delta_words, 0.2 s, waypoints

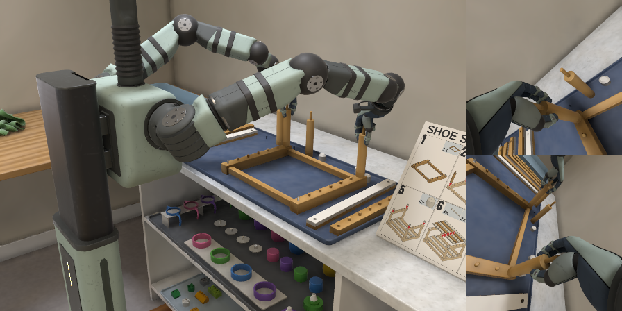R 364 479 1282, -1 100 -1, -15 1 99, 23, tips 13 23 104, 20 59 105, 6 57 106, -8 34 55. L 172 477 1543, 0 100 1, -64 1 -77, 21, tips 13 -23 104, 20 -55 106, 5 -57 105, -8 -34 55. Base. Camera 634, -1 38 93, 100 2 0

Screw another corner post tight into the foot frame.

R left 1 up 1 away 2 cw 24 close 18t501510497i499494499m499493497r500500497 L left 1 up 1 away 1 cw 22 close 16t501488497i499507498m500507498r500500498 B500500500
